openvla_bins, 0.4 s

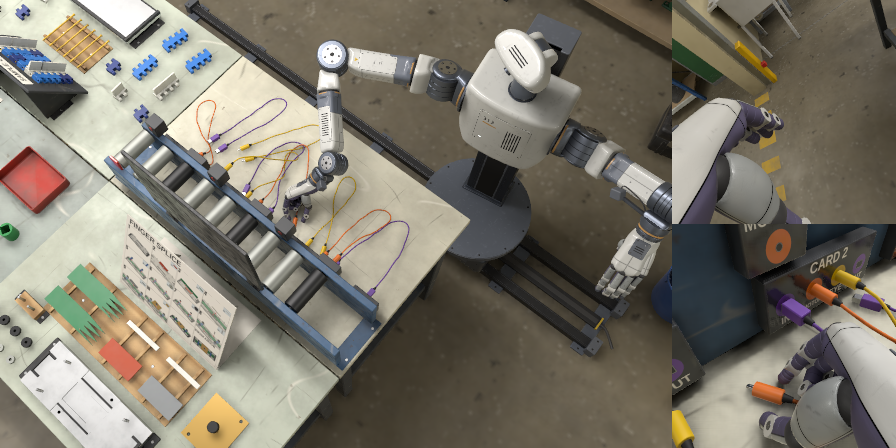R -126 -20 2030, -6 86 51, -99 -12 8, 18, tips 16 24 125, 15 70 125, 7 43 74, -10 40 66, -21 39 59. L 651 105 1515, 3 38 93, 52 -80 31, 96, tips 15 12 123, 21 -106 124, 4 -106 125, -13 -107 122, -28 -104 102. Base. Camera 1880, -3 -38 -93

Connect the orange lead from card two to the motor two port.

125 131 126 128 130 132 15 129 138 128 128 121 128 128 128 128 128 128 128 128 128 128 128 128 128 128 128 128 255 128 128 128 128 128 128 128 128 128 128 128 128 128 128 128 128 128 128
